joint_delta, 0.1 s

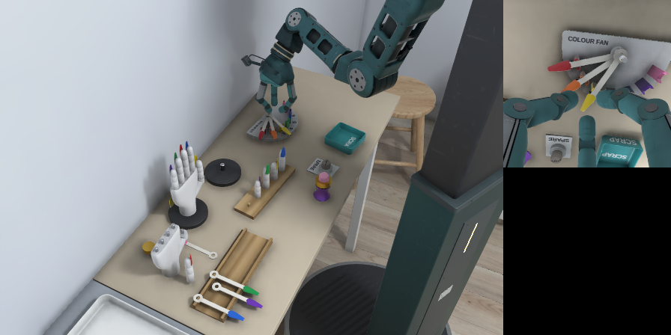R joints 3 10 89 41 -96 96, 440 55 111, 0 1 -100, -5 -100 -1, 23, tips 0 -20 152, 17 10 153, -17 10 152. Torso joints 812. Base. Camera -475 801 997, 59 -42 -69, -59 -81 0

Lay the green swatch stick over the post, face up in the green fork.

R436450596512481557501t500499500i500500500m500500500
